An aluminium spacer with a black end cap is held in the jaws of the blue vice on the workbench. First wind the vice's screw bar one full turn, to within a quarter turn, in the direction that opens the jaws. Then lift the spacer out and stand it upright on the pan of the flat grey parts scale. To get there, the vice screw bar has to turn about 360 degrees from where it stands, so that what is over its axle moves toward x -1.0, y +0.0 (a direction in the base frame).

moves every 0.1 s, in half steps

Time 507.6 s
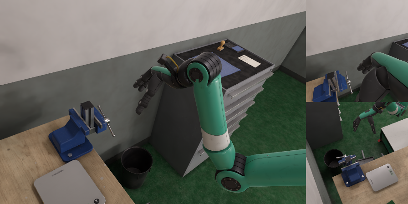C540 R511620400450586488493510599119t521486652i530630654m506630655

Rt503497499m500499500
Rt501486494m500483501
Rt501478490
Rt501480491m498486502
Rt501488494m499484499
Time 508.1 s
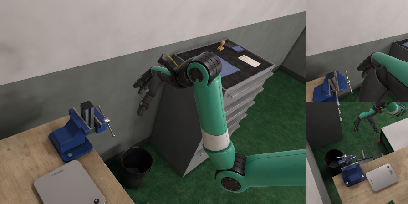C540 R511620400450586488493510599119t524469645i530630654m505612656

Rm500484499
Rt499492495m502484498
Rm502484497
Rm501485496
Rm500485495
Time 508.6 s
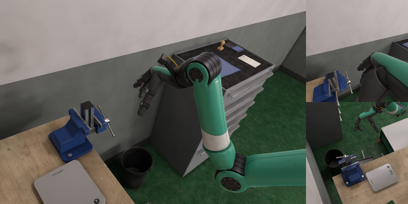C540 R511620400450586488493510599119t524462641i530630654m506585651

Rm500485494
Rm500486494
Rm500486493
Rm501487492
R498508506498498502500m501488491
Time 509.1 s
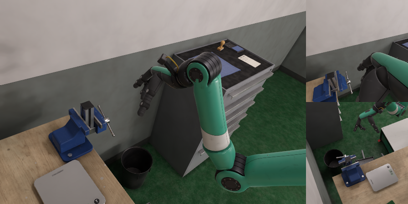C540 R511620400450586488493510599114t524462641i530630654m507562640

R497522516496494506500m500488491
R496542530495490512500m500489490
R492560542493484516500m500490490
R491574551491480521500m500491489
R491582557489480525500m500491489
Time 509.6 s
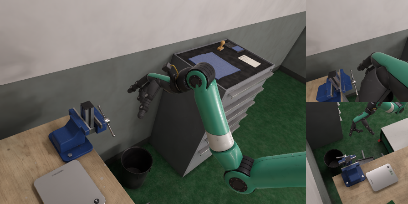C540 R508635410441577475478514596105t524462640i530630654m507546624

R491584559487480527500m500492489
R489586561487478527500m500493488
R487586561489478525500m500494488
R487586561489480525500m500495489
R487586561489480527500m501498492
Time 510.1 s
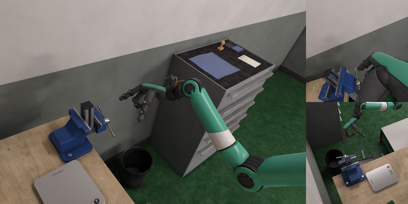C540 R505655424434561455456517588100t524462640i530630654m507536606

R487588561489480527500m501500494
R489584559489482525500m500501495
R489576555491484523500m500502495
R490560545493488518500m500502496
R494542530495492512500m500502496
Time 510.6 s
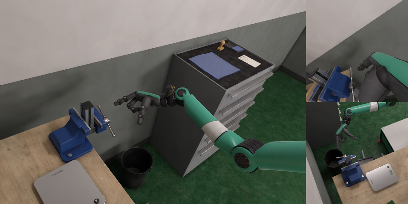C540 R501676438433540438437514576101t524462640i530630654m508537597

R497524516498496506500m500502496
Rm500502496
R500500502m500502496
Rm500502496
R500500500500500500500m500502496
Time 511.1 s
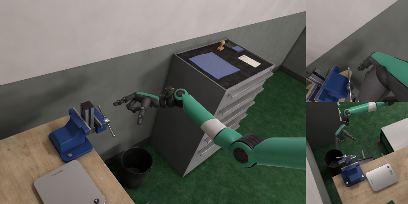C540 R501678440433539437436513576103t524462640i530630654m508541590

R490506495m500503496
R473512489m500503497
R457520480m500503497
R447528475m500503497
R442530473m500503497
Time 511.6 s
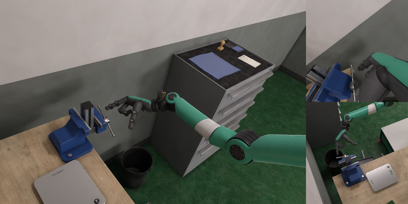C540 R491684435433538436436513575105t524462640i530630654m508546584

R449526477m500503497
R467506478m500503497
R485482477m500503497
R503462476
R516448471
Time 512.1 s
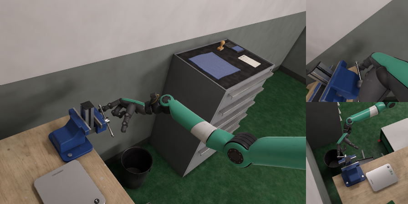C540 R486681429433539437437513576109t524462640i527632653m508550580

R530446456
R541456442
R548478433
R552504433
R549532439
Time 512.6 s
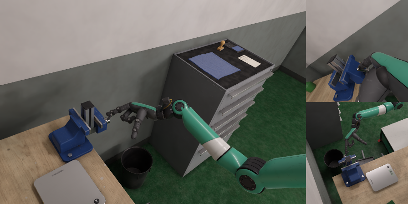C540 R498675414432539438437512577111t524462640i531636651m508550580

R541556448
R528574464
R513584483
R496586506
R479580527
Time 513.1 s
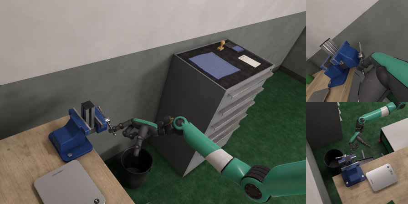C540 R501694410433538437436511576107t524462640i533629654m508550580

R467562546
R457542560
R452516567
R450490569500502496500
R455462563
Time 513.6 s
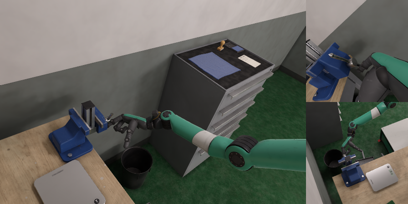C540 R489700425433538436435513575103t524462640i528621656m508550580

R463438554
R478420537
R495410520
R517422515
R539444520
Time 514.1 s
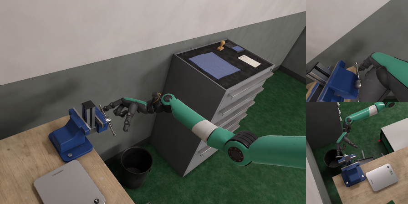C540 R489681432433539437436514576108t524462640i528631653m508550580

R547468521
R541482518
R527490513
R512496505
hold
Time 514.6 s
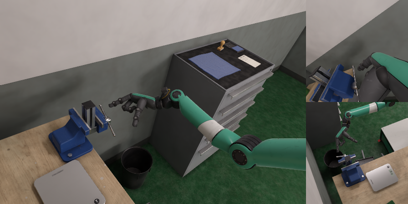C540 R496678436433539437436513576108t524462640i530630653m508550580

hold
R498496500t500505503i500499500m500499504
R492486498504500498500t498530513i500494501m499515551
R484472495512498493500t498535512i500489501m498564574
R473454491517498487500i500487501
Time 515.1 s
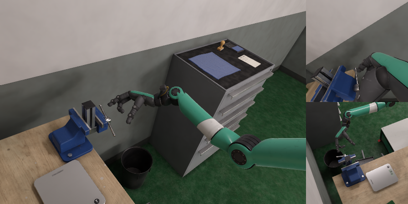C540 R495675435434543438436511576088t522485651i530623655m507564633

R463440488521498483500t500516502i500495500
R455432482525496483500t500509501i500496500
R451432479527496482500t500499500m500501499
R447432475525498483500t499492499i500499500m500501500
R444436473523498483500t500499499i500499500
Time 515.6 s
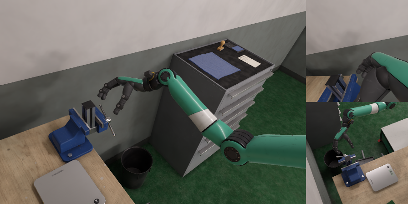C540 R483658431445566449435505576096t521497654i530615655m506613654

R446442473521496485500t500500499
R450450473519498487500t500501499
R463462478516498491500t500502500
R475474485510498493500t500504500
R488490493t500508501i500495501m500497500
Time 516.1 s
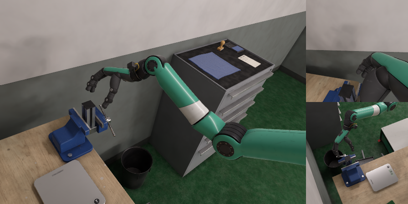C540 R471646425454579459434501575093t522501654i530614655m506614655

R496496496502500500500t500518501i500487500m500494499
Rt500499500i500501500m500500499
Rt500495499i500506499m500503500
hold
R500502500t500498499i500499499m500496500
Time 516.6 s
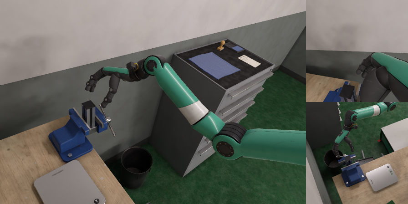C540 R471646425454579460434500575090t521503654i530614655m506613654

R494510496t500506500i500491500m500489500
R487518491t500511500i500487500m500488500
R485526485t500511500i500487500m500488500
R483530485t500510500i500488500m500488500
R481532483t500509500i500488500m500488500
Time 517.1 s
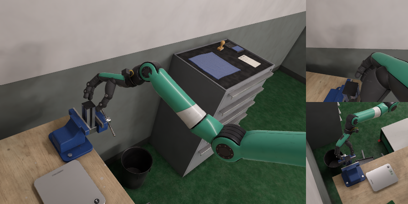C540 R467653422454579460434500575058t522516654i530595654m506594654

R481530483t500509500i500488500m500488500
R485526487t500509500i500489500m500490500
R489520491t500510500i500495500m500495500
R494510494t500511500i500497500m500497500
Rt500505499i500496499m500498499
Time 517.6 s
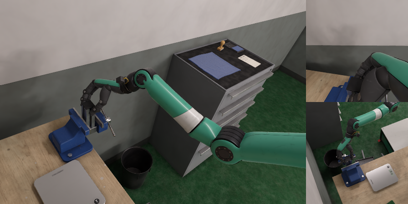C540 R464658419454579460434500575036t522528654i530584655m506584655

Rt501515496i500488497m500493498
R500498498t502525492i500481494m500490496
R500486500t502523493i500484495
R500470500t502525493i500481495m501489497
R500450500i500482495
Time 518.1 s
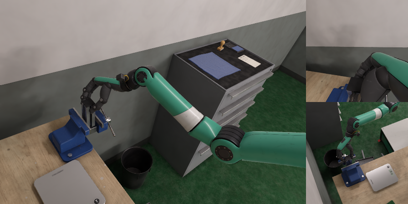C540 R464654419454579460434500575033t521528653i530581654m506582654

R500438500t502526494
R500434500t502525494i499484495
R500438502t502522495i499485496m500491497
R500450500t502520496i499487497m500492498
R500466500t502518496i500488497m500493498
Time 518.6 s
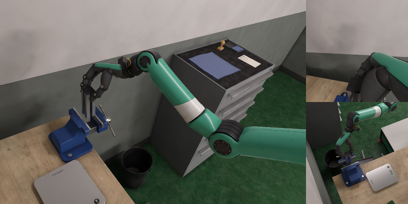C540 R464639419454579460434500575033t521527653i530581655m506581655

R500482500t502517497i500490497m500494498
Rt501515497i500491497
Rt501513498i500492498m500495498
Rt501513498
R500498498i500493498
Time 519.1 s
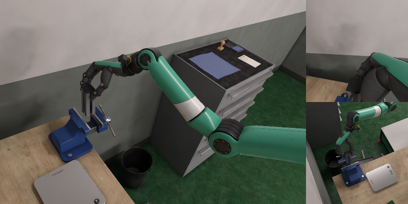C540 R464637419454579460434500575034t521527653i530581655m506581655

R499498484500498500500t501513498
R498500466500494500500t501512498m500496498
R495500442500492500500
R494498424500490500500
R495500410500488500500t502515497i499492498m500495498
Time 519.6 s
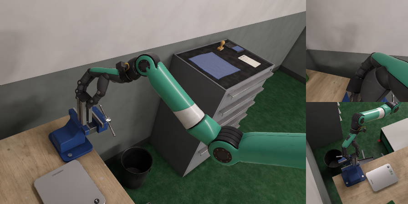C540 R463637404457579457429500571034t521527653i530581654m506581654

R495500406498486500500i499491498
R493504406498486500500t502516497
R493508408500486500500
R495518412500488500500
R493524418498488500500
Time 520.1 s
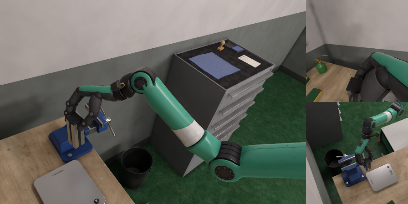C540 R461641379462579452421499562034t522527653i529581655m505581654

R494534424498488500500
R494540430500490500500
R496546436500490500500t501514497
R497550442498490500500
R497554450498494500500
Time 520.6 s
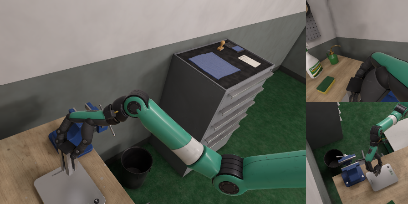C540 R460653361467579448416500554034t522527653i529581655m505581654

R498550456500494500500
R498542468
R499530478500498500500
R501514488t501515497
R500502498
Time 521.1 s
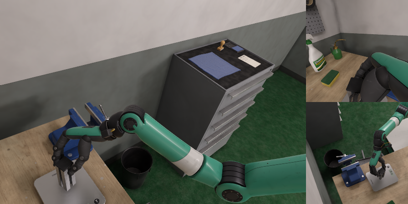C540 R460662354468579448414500552034t522527653i529581655m505581654

hold
hold
R502508500
R502520500
R500526500
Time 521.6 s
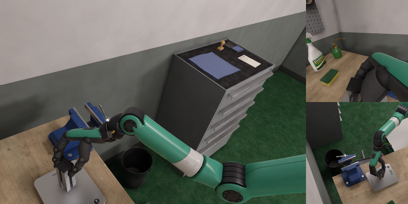C540 R460665354468579448414500552034t522527653i529581655m505581654

R500524502
R500520502
R500516500
hold
hold
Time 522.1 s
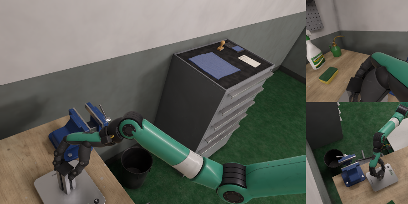C540 R460669354468579448414500552034t522527653i529581655m505581654

hold
Rt500508499i500495499m500497500
Rt499500500i500499500m500499500
Rt500499500i500501500m500501500
R500496500t500499500i500502500m500502500
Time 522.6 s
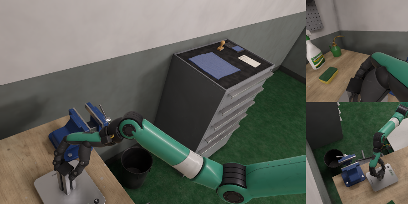C540 R460669354468579448414500552037t521525653i529582655m505582655

R500480502t500499500i500503500m500503500
R502462504t500498500i500503500m500503500
R507444512t501492500i500511500m500510500
R511432519t500488500i500515500m500515500
R518426529t500485500i500518500m501518500
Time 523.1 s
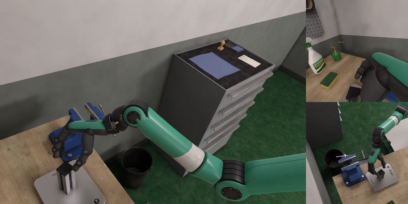C540 R462655357468579448415500552060t521515654i529596655m505596655

R520428535t500491500m501513500
R518442531t500497500
R513462519
R507482510t500501500
hold
